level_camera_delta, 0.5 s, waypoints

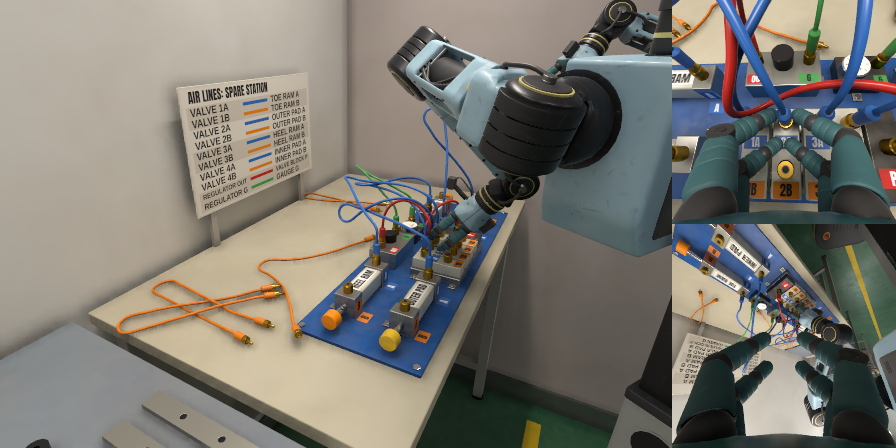R 490 131 989, -62 76 -19, 30 0 -95, 26, tips 18 -21 131, 19 21 131, -19 21 131, -19 -21 131. L 227 415 849, -60 74 30, 50 6 86, 13, tips 19 15 130, 19 -14 130, -19 -9 130, -19 8 129. Base. Camera 495, -1 40 92, 100 2 0

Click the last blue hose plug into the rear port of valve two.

R500500501500500500501m500499500r500500500 L536469480499500498520t499507502i500489501m500488502r500512502 B500500500
